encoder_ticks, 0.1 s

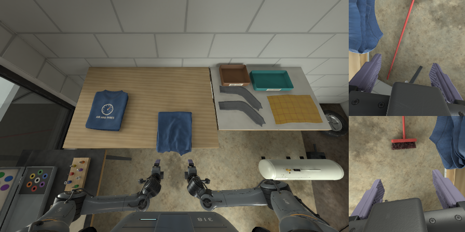R joints 12 34 -106 102 50 -63 -34, 181 -108 19, 41 1 -91, 91 0 41, 90. L joints 4 34 -95 102 51 -59 -42, 182 111 19, 41 0 -91, -91 -1 -41, 90. Torso joints 697. Base. Head 0 69. Camera 216 0 925, 36 0 -93, 0 -100 0
2186,2435,847,3212,2618,1333,1667,90,2090,2439,963,3212,2634,1375,1570,90,697,0,0,2048,2048,2830

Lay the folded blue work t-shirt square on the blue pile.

2197,2372,736,3127,2845,1398,1585,90,2091,2390,884,3134,2816,1468,1495,90,697,0,0,2048,2048,2829
